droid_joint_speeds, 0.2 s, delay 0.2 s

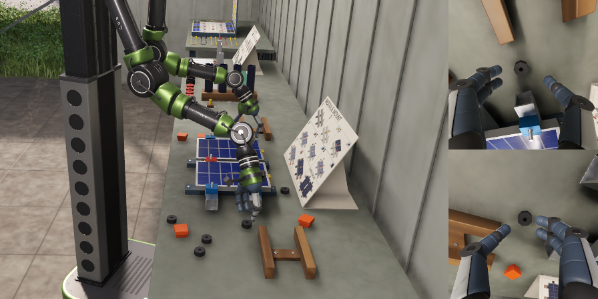R joints 4 17 57 -36 -49 -119, 595 -306 60, 0 0 -100, -67 74 0, 41, tips 0 -30 146, 12 28 146, -12 28 146. L joints 19 -13 92 20 -43 148, 421 309 60, 0 0 -100, 100 -5 0, 69, tips 0 44 146, 12 -42 147, -12 -42 146. Torso joints 837. Base. Camera 888 -1573 845, -26 87 -41, 95 31 5

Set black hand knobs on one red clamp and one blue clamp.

[-0.01, 0.20, -0.60, -0.28, 0.26, 0.44, 0.67, 0.000, 0.000, 0.000, 0.000, 0.000, 0.000, 0.000, 0.000, 0.000, 0.05, 0.10, -0.38, 0.33, 0.13, -0.54, 0.45, 0.000, 0.000, 0.000, 0.000, 0.000, 0.000, 0.000, 0.000, 0.000, 0.000, 0.000, 0.000, 0.00]
